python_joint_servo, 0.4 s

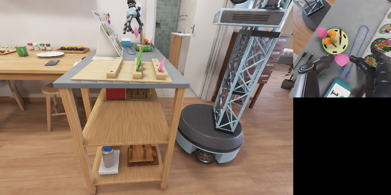R joints 12 53 13 79 1 66 -58, 774 -3 1005, -29 21 -93, 57 82 1, 44, tips 0 -36 175, 30 94 176, 0 32 178, -30 97 176. Torso joints 625. Base. Camera 262 1193 1072, 27 -83 -48, -94 -33 5
arm.servo_j([0.216, 0.927, 0.228, 1.379, 0.017, 1.156, -1.018])
arm.gripper.move(0.044)
arm.move_thumb(0.000, -0.036, 0.175)
arm.move_index(0.030, 0.094, 0.176)
arm.move_middle(0.000, 0.032, 0.178)
arm.move_ring(-0.030, 0.097, 0.176)
torso.move(0.625)
base.move(0.000, 0.000, 0.000)

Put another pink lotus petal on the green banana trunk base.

arm.servo_j([0.246, 0.935, 0.221, 1.458, -0.002, 1.073, -1.060])
arm.gripper.move(0.030)
arm.move_thumb(0.000, -0.024, 0.173)
arm.move_middle(0.000, 0.016, 0.174)
arm.move_ring(-0.030, 0.098, 0.176)
